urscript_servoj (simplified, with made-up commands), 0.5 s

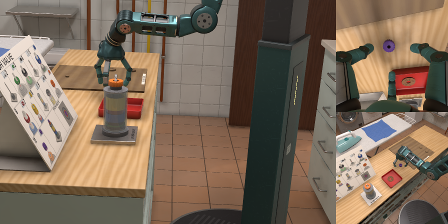R joints -29 9 84 -28 -64 -133, 455 156 55, -1 0 -100, -98 21 1, 88, tips 0 -52 152, 45 26 152, -45 26 152. Torso joints 786. Base. Camera -610 1795 618, 43 -84 -32, -88 -46 4
servoj([-0.5061, 0.1589, 1.4598, -0.4874, -1.1164, -2.3156])
rq_move(104)
set_thumb([0.000, -0.052, 0.152])
set_index([0.045, 0.026, 0.152])
set_middle([-0.045, 0.026, 0.152])
set_torso([0.786])
set_base([0.000, 0.000, 0.0000])

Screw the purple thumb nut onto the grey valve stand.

servoj([-0.4729, 0.1760, 1.4069, -0.5028, -1.0794, -2.2911])
rq_move(103)
set_index([0.045, 0.027, 0.152])
set_base([0.000, 0.000, -0.0004])
